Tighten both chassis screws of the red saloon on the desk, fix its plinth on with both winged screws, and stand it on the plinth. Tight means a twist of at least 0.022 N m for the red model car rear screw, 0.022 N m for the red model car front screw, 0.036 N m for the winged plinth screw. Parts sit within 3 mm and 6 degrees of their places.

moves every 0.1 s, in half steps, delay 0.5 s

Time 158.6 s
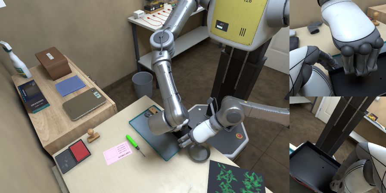C544 R521674374504599511578490562000t518545634i518558634m507549567r489547560e509593428 L533677366474589538577496563082t511498634i526400636m507399635r489453560e654639356

R501500506500520502500 Lt499468498
R499500506498542502500 Lt499468498
R497502507497572505500e418498564 Lt499468498i499515500
R497502507497596507500 Lt499469498
R499500508497610507500e396492609 Lt499469498
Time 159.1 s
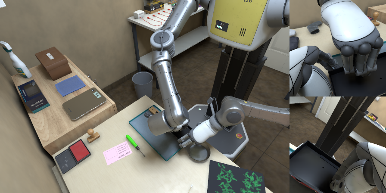C544 R521674374504599511578490562000t518545634i518558634m507549567r489547560e509593428 L533677366474589538577496563082t511498634i526400636m507399635r489453560e654639356

R499500508497614505500e405484613 Lt499469498
R501500508497604505500e426474595 Lt499469498
R501500508496590503500e447462565 Lt500469498
R503502506496580503500e465432529 Lt500469498
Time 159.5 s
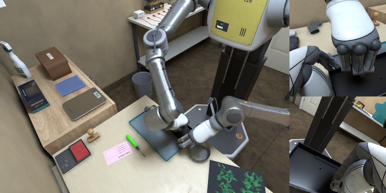C544 R521674374504600509595493530000t518545634i518558634m507549567r489547560e494592440 L533677366474589538577496563082t511498634i527400636m507399635r489453560e654639356

R501502506496568503500 Lt500469498
R503500508496556503500e485470517 Lt500469498
R508500509498548500500e484552556 Lt500469498i499516501
R508502509498548500500 Lt500469498
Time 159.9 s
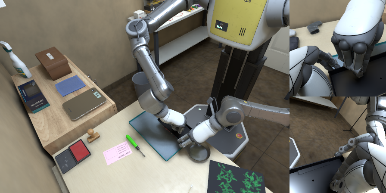C544 R520674375503600505590499457000t518545634i518558634m507549567r489547560e478585458 L533677366474589538577496563082t511498634i526400635m507399635r489453560e654639356

R503502508496552503500 Lt500469498
R503502506497574505500 Lt500469498
R505502503497596507500 Lt500468498
R503502504495600507500 Lt500468498
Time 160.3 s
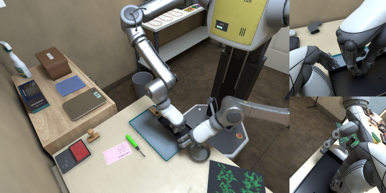C544 R520674375502600502565501424000t518545634i518558634m507549567r489547560e475575460 L533677365473589538577496563082t511498634i526399635m507399635r489453560e654639356

R503500504495586507500e562598505 Lt500469498
R502500502497552505500 Lt500469498
R502502502499522504500 Lt500469498
Lt500469498
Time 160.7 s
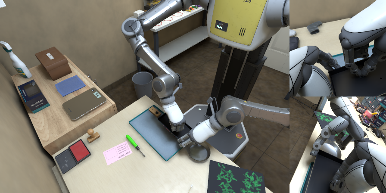C544 R521674375501600501531501405000t518545634i518559634m507549567r489547560e476598474 L533677366474589538577496563082t511498634i526400636m507399635r489453560e654639356

R501500504 Lt500469498
Lt500469498
Lt500469498
Lt500469498
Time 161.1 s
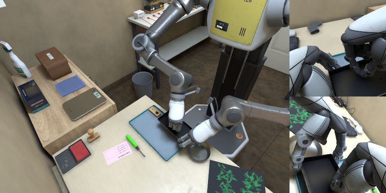C544 R521674375497600500473499404000t518545634i518558634m507549567r489547560e487619478 L533677366474589538577496563082t511498634i526400636m507399635r489453560e654639356

Lt500469498
Lt500469498
Lt500469498
Lt501469498
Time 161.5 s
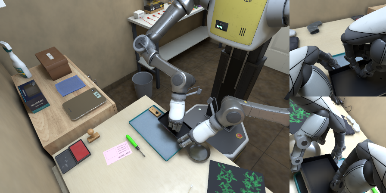C544 R521674375496600500472499404000t518545634i518558634m507549567r489547560e487619478 L533677366474589538577496563082t511498634i526400636m507399635r489453560e654639356

R500498502 Lt501469498
R500496502 Lt501469498
R500494502 Lt501469498
Rt502508497i501493498 Lt501469498
